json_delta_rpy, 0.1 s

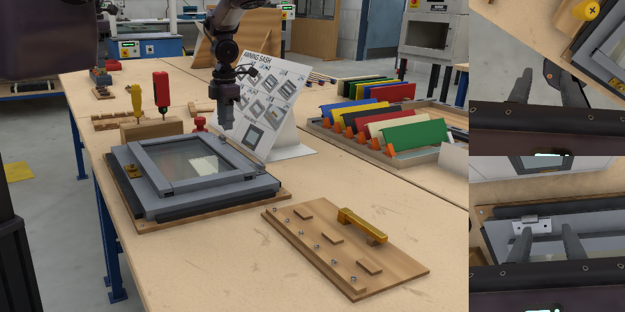R 553 -94 101, 0 0 -100, -49 -87 0, 41. L 384 248 267, 0 0 -100, -1 -100 0, 40. Base. Camera -361 -764 452, 76 53 -37, 57 -82 0

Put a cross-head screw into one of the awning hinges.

{"right": {"position": {"x": -15.1, "y": -21.9, "z": 2.1}}, "left": {"position": {"x": -0.3, "y": -0.3, "z": 0.2}}}
